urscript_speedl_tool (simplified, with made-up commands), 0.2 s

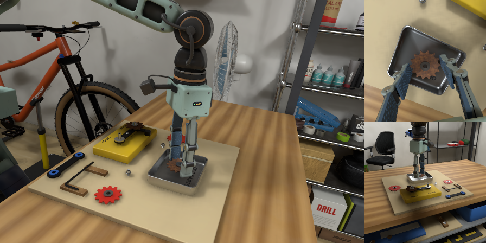R 27 317 500, 0 100 -1, -37 0 93, 59. Base. Camera 372, 4 41 91, 100 -10 0

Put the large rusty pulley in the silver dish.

speedl(in_tool([0.002, 0.001, 0.064, 0.00, 0.00, 0.00]), a=5)
rq_move(171)
set_base([0.000, 0.000, 0.00])
